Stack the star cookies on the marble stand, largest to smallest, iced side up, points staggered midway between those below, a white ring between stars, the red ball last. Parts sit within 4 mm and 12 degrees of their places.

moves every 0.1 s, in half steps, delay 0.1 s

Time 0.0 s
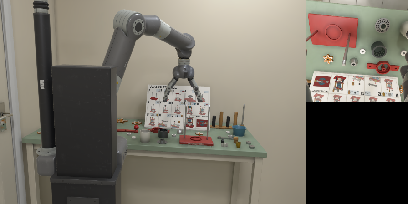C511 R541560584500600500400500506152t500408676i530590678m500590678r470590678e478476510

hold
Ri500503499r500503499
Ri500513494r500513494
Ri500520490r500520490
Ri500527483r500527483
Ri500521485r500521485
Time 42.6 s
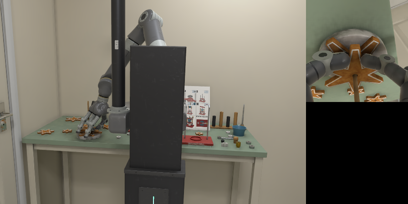C511 R421611601473596503450489414014t500478658i530594676m500515661r470594676e497464592

Rt500508495i500497502m500488493r500497502
Ri500498501r500498501
Rt500504498i500501500m500494497r500501500
R500498500t500500501i500502499m500499500r500502499
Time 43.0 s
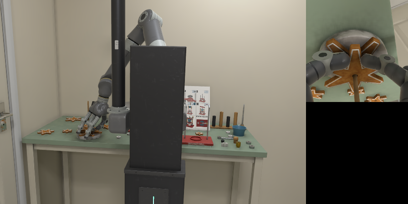C511 R421611601473596503450489414014t500478658i530592677m500515661r470592677e496464592

R504494499t500498500m500501500
R515488494t500497500m500503500
R531482492502496501500t500496500m500505500
R544478495503488503500t500490499i500514493m500512499r500514493
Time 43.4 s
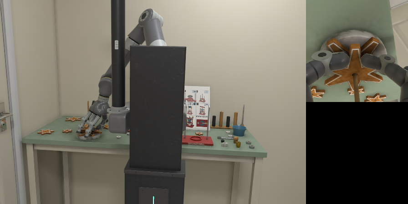C511 R422610600473596503450489414016t500476659i530594676m500516661r470594677e498463591

R553480499503480505500i500520489m500513499r500517491
R561486503504472507500t500494500i500522486m500509499r500517490
R561494503502466508500t500498500i500516489r500516489
R559504504502466508500i500511491r500514490
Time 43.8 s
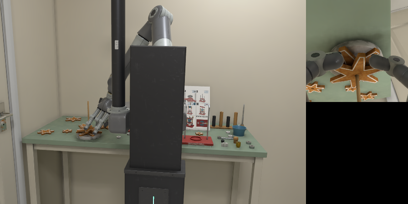C511 R434606600469595502464490407038t500468658i530612667m500529660r470610668e512460589

R559516506502468510500i500506495r500510492
R555524505502468510500i500503497
R550530502500468508500i500502498r500502498
R546538503500468508500r500503497
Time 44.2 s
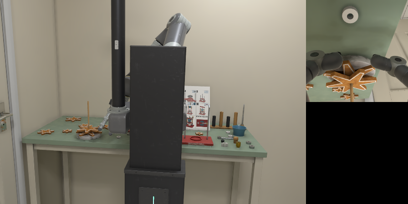C511 R446608601463593495490491401039t500467658i530623658m500530660r470622659e536469594

R534540504500476506500i500501499
R519534501r500504496
R508522500
R502510500
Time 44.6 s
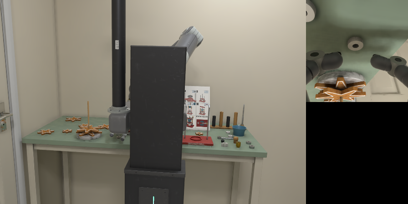C511 R454616601460591488507490401039t500467658i530624657m500530660r470622660e550483598

hold
hold
hold
R498506499t500509500m500492500r500503497
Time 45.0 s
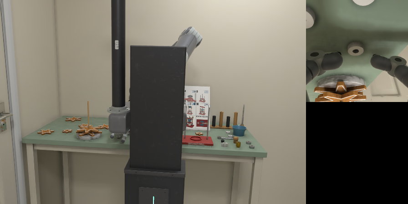C511 R454618601460591489507491401039t500467658i530624657m500530660r470622659e549483599

R500514500t500513500m500488500
R500516500m500488500
R500512500t500509500m500494500
Rt500506500m500495500
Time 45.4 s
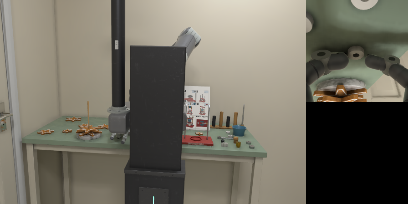C511 R454620601460591488507490401019t500477658i530624657m500520660r470621660e547484600

R500502500t500495499i500500501m500498499r500503497
Rt500496498i500497503m500494497r500501499
Rt500497498i500493506r500496503
Ri500493506m500497499r500496503
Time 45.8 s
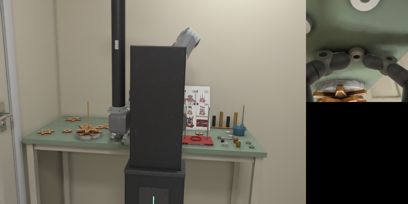C511 R454621601460591489507491401016t500477658i530624657m500517659r470620661e547484601

R500498500t500503499i500492506m500496499r500497503
R498488500t500504499i500492506m500495499r500499501
R496474501t500505499i500492506m500494499r500498501
R488454501i500492505m500494498r500496503
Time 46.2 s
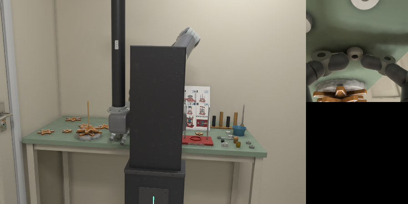C511 R454620601460591489507491401015t500477657i530614665m500515659r470614666e547484600

R476438502500502500500t500505498i500492505m500493497r500496503
R464428505500504500500i500492505r500495503
R454420505500506500500t500505498i500492505r500497502
R450416506498506500500
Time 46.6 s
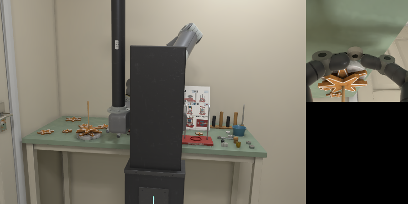C511 R449607602460591490505491401014t500477658i530605672m500515660r470609670e548478595

R448418507498506500500r500497501e495480487
R446418507498508500500i500499500m500492496r500498501
R444418508499508502500r500497501
R442420506499506502500i500499500r500495503
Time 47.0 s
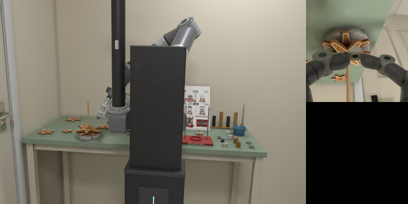C511 R438589603460591491499490401014t500478658i530599675m500515660r470605672e546471591

R440422507498506500500i500497501
R438426507r500495502
R438434507
R440454507
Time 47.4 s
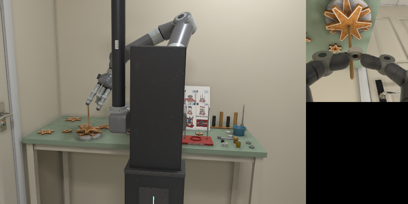C511 R424571605459591492495489401014t500478658i530596676m500515660r470600674e539466590

R444472508500502502500i500498501r500496501
R456490507
R470498503
R484500502
